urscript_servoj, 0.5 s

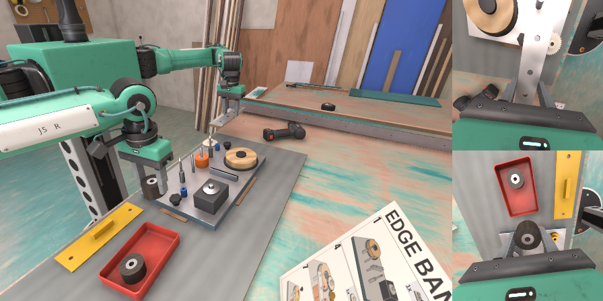R joints 91 48 -86 111 93 -94 -32, 541 -211 980, 0 1 -100, -100 -8 0, 51. L joints 87 67 -82 123 -89 95 -35, 473 320 968, 0 0 -100, -100 0 0, 43. Torso joints 594. Base. Camera 891 -487 1317, -41 75 -51, 88 48 -1
servoj([1.5949, 0.8369, -1.5031, 1.9375, 1.6204, -1.6370, -0.5515]) # right
rq_move(136) # right
servoj([1.5176, 1.1721, -1.4385, 2.1390, -1.5450, 1.6524, -0.6051]) # left
rq_move(154) # left
set_torso([0.594])
set_base([0.000, 0.000, 0.0000])

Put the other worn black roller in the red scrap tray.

servoj([1.4953, 0.9252, -1.5594, 1.8893, 1.5172, -1.5350, -0.7290]) # right
rq_move(159) # right
servoj([1.5214, 1.1714, -1.4362, 2.1381, -1.5409, 1.6567, -0.6051]) # left
rq_move(177) # left
set_torso([0.592])
set_base([0.000, 0.000, -0.0001])
